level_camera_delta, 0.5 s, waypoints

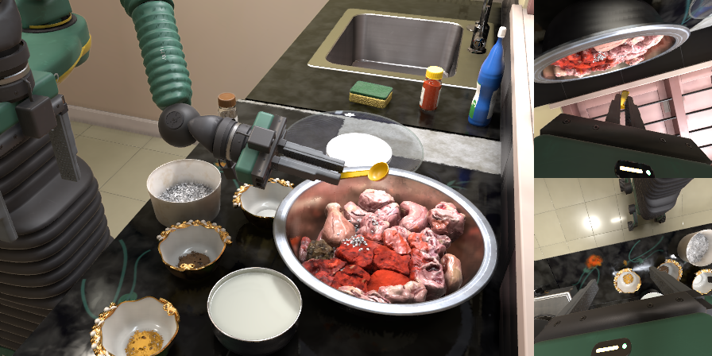R -278 388 497, 0 100 0, 32 0 95, 110. L 100 469 664, 94 14 -31, 34 -47 81, 11. Base. Camera 640, -1 59 81, 100 1 0

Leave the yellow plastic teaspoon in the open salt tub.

R500500500 L343493586491506570496 B500500500
